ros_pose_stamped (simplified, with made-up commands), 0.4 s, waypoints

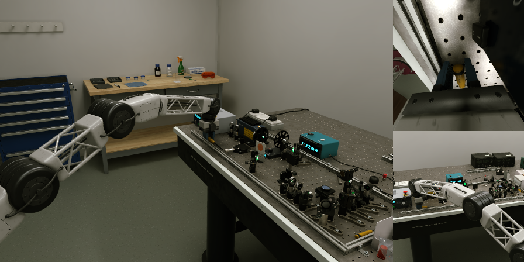R 382 1190 13, 0 0 -100, 66 75 0, 27. Camera 844 -253 618, -32 88 -35, 94 35 0
pose: {position: {x: 0.3823, y: 1.1902, z: 0.0134}, orientation: {x: -0.355, y: -0.935, z: 0.001, w: 0.002}}
gripper: {position: 0.0271}

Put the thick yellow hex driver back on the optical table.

pose: {position: {x: 0.3753, y: 1.1648, z: 0.1418}, orientation: {x: -0.352, y: -0.928, z: -0.120, w: 0.009}}
